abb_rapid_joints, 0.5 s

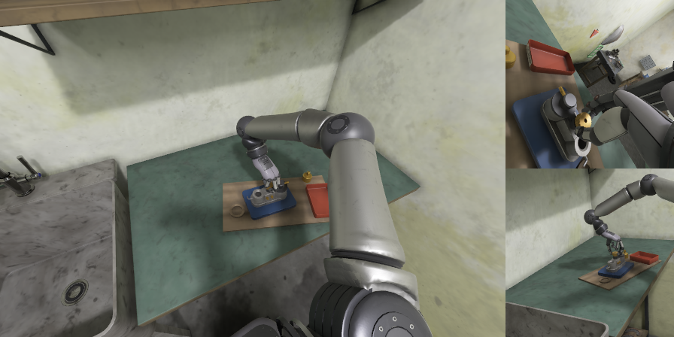R joints 111 42 40 74 -55 -99 -169, 451 -296 104, 0 0 -100, -99 -12 0, 21, tips 11 22 104, 20 55 105, 5 55 105, -8 36 47. Torso joints 774. Base. Head -30 48. Camera 120 -41 645, 58 -33 -74, -50 -87 0
MoveAbsJ [110.7,41.6,40.4,73.7,-55.3,-98.8,-169.5], vmax, fine, tool0;
g_MoveTo 20.5;
Set_thumb [11.3,21.7,104.3];
Set_index [19.9,55.0,104.7];
Set_middle [4.6,54.6,104.9];
Set_ring [-8.3,35.9,46.8];
Set_torso [774.1];
Set_base [0.0,0.0,0.0];
Set_head [-30.0,48.1];

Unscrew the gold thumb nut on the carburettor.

MoveAbsJ [110.2,42.1,40.6,71.8,-52.3,-98.9,-165.7], vmax, fine, tool0;
g_MoveTo 24.4;
Set_thumb [11.3,19.2,104.4];
Set_index [19.7,57.5,104.7];
Set_middle [4.5,57.0,105.0];
Set_ring [-8.2,35.9,46.7];
Set_base [-0.1,-0.1,0.0];
Set_head [-29.9,48.1];
